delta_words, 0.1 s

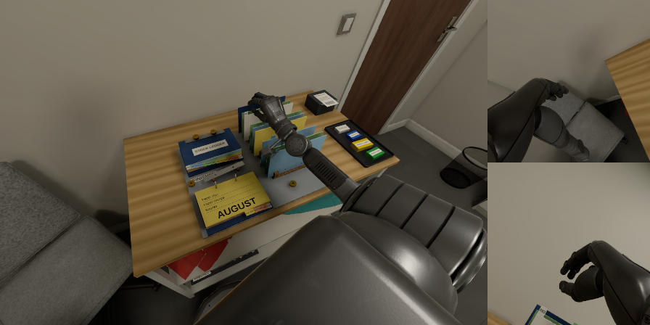R 35 407 596, -50 39 77, -23 -92 31, 8, tips 15 35 125, 24 59 126, 6 58 125, -10 40 66, -22 39 60. L -465 222 235, 0 100 0, 62 0 -79, 96, tips 15 12 123, 21 -106 124, 4 -106 125, -13 -107 122, -28 -104 102. Base. Head -38 50. Camera 663, 0 77 64, 100 0 0

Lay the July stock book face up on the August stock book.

R right 36 down 2 away 41 tipnear 6 ccw 2 tipright 6t500500500i500499500m499499500r500500500l500500500 L right 0 B500500500
